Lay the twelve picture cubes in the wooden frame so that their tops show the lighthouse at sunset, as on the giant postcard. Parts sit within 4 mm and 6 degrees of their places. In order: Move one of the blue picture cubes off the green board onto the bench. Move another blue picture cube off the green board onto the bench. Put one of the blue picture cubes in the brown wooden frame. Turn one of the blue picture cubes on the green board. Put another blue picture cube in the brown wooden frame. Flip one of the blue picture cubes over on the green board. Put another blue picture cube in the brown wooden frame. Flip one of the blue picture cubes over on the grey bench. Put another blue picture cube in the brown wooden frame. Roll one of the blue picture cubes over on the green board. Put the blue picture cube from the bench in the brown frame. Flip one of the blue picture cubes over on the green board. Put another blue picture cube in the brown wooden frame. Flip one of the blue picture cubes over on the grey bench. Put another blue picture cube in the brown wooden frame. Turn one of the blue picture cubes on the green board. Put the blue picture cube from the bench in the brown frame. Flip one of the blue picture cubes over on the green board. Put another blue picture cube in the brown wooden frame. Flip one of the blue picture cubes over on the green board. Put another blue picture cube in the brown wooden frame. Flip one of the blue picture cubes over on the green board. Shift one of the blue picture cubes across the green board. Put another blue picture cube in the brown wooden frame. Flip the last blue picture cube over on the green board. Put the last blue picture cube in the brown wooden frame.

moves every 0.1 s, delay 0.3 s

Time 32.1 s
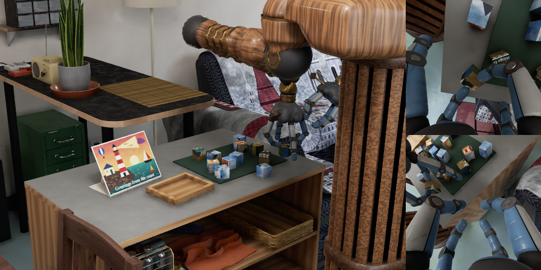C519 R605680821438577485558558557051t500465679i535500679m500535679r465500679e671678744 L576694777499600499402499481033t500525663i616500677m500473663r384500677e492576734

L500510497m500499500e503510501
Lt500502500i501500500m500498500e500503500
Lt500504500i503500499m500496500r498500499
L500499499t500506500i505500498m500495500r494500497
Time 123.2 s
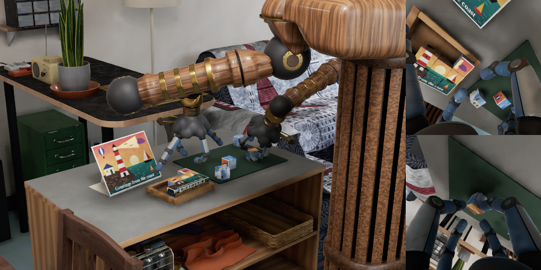C519 R545694788475574562407500462050t500465679i534500678m500535679r466500678e643609803 L486690742497598517433485573046t500533663i646500658m500467663r354500658e444605637

R507496536473524525500r499500500e566532486 L528482521521506493500
R507497538470526525500e558532481 L526485520516506492500
R506496539469527523500 L524489520511506492500
R506497540467528521500 L524495521506506493500
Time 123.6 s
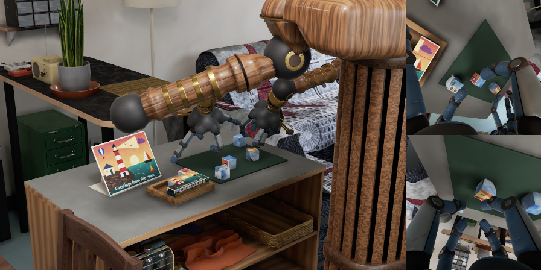C519 R546687796469581550405472485050t500465679i535500678m500535679r466500678e663613803 L500680754503586551439461569046t500533663i646500658m500467663r354500657e449615627

R507497540466528519500 L524501522501507494500
R507497540465528517500e513525483 L525507523493507496500e494494547
R507498540464528515500e503520488 L525511523487506499500e495490563
R507498538465526511500 L527515524483506502500e504500573
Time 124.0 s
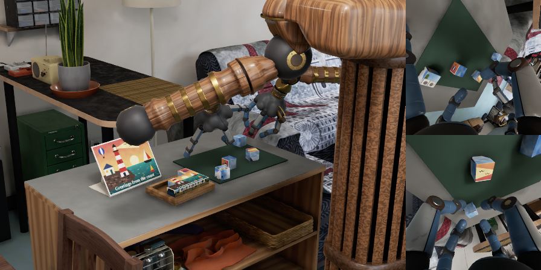C519 R548686810458586528420450534050t500465679i535500678m500535679r465500678e683627794 L510674762515576564440456567046t500533663i646500658m500467663r354500657e451622626

R507498534467524508500 L528518524481506505500e516513577
R505497526473519506500 L529518523481506507500e525519577
R503498516482512504500 L527517522482505508500e531518573
R502498510489507502500 L526517521484504509500e533510570
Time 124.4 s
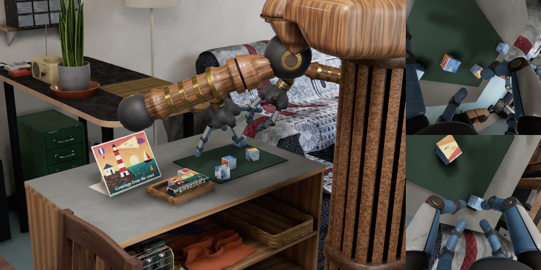C519 R550685829444583499461475589050t500465679i535500678m500535679r465500678e685636789 L522680774524584548446471579046t500533663i646500658m500467663r354500657e450620651

R501499505494504501500 L526518520485504511500e533496571
R501499501 L526518521486504513500e535485571
R500499499500501500500 L524515519488504512500
L518510514492503509500
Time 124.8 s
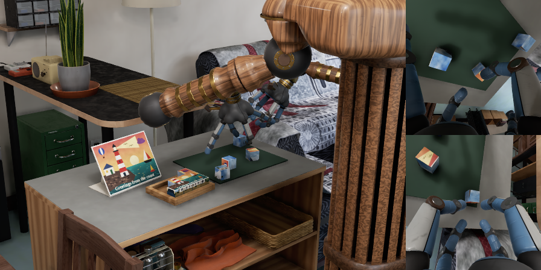C519 R551684837438577487481502598050t500465679i535500678m500535679r465500678e682637789 L532687782519595524454487588046t500533663i646500658m500467663r354500657e462627683

L510506508496501506500
L504502502499500503500
hold
hold
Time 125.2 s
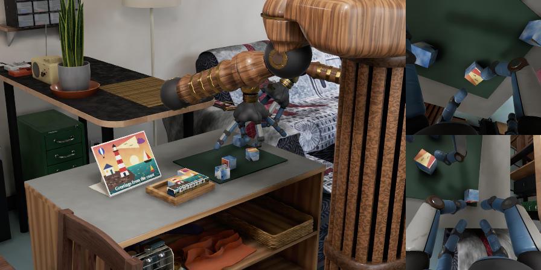C519 R551684838437576485484506599050t500465679i535500678m500535679r465500678e681637789 L543696791503600501462500592046t500533663i646500658m500467663r354500657e476621708

hold
hold
hold
R499499498 L498500499
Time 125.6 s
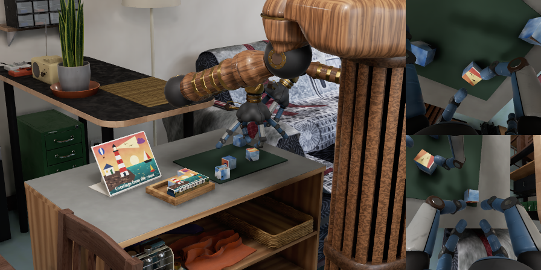C519 R551684838437577486484505599050t500465679i535500678m500535679r465500678e681637789 L544696792500600500462500592046t500533663i646500658m500467663r354500657e478620711

hold
hold
hold
R499499499501498500500 L500502498
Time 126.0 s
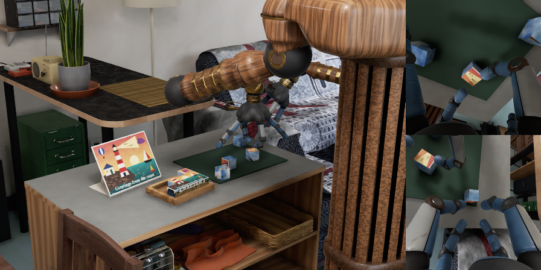C519 R551684838437577486484505599050t500465679i535500678m500535679r465500678e681637789 L544696792500600500462500592046t500533663i646500658m500467663r354500657e478621711

R498499499503495500500 L501505497
R498500499505493501500 L501509497
R498500498506490501500 L500512498499501500500t500498500m500503500
R498499498508488502500 L500510498t500493500m500505500
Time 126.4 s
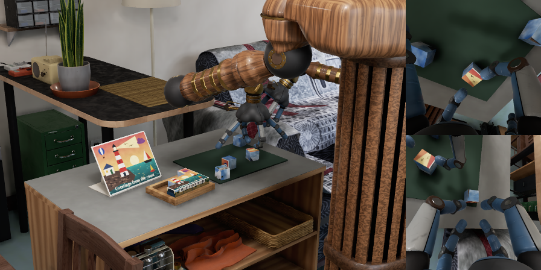C519 R551684838437577486484505599050t500465679i535500678m500535679r465500678e681637789 L543697792500600500462500592046t500533663i646500658m500467663r354500657e478621711

R498499499510486502500 L500506498t500491500
R498499499511485502500 L500502499t500494500m500505500
R498499498512484503500 Lt500501500m500505500
R498500498512484503500 Lt500499499i499500501m500503498r501500501
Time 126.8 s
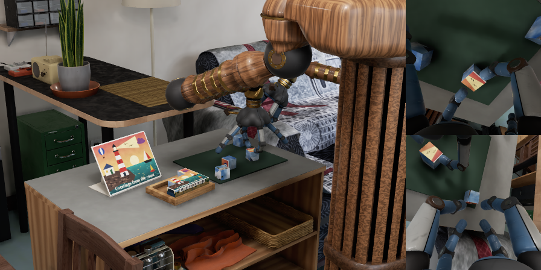C519 R550684838438577483471497596050t500465679i535500678m500535679r465500678e679636790 L544701792500600499462501593044t500532663i646500658m500468663r354500657e479623710

R497500498511483502500e493494505 Lt500497498i495500505m500505497r505500504
R496499498511482502500 Li492500506r507500506
R495500498511480503500 L499498499t500496498i492500506r508500506
R494500499511479503500 L498493497i494500505r507500505
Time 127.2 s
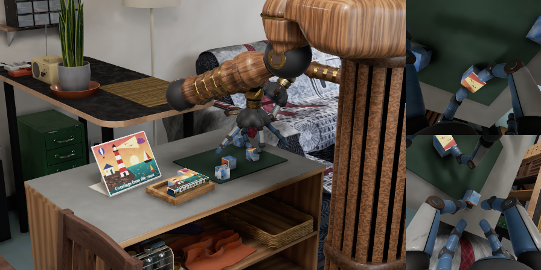C519 R549684838439577482448478582050t500465679i535500678m500535679r465500678e678636790 L544702791500600499462501593035t500527663i646500658m500472663r354500658e479623710

R493500498511479503500e484491507 L496485495501499500500i493500505r507500505
R494500498511479504500e485491507 L487473488501497500500t500496498i492500505m500506497r506500504
R494500497511479505500 L477466479500496500500i494500504m500507496r506500504
R494499497511479505500 L465471469499495500500t500495497i493500504r507500505e470488470
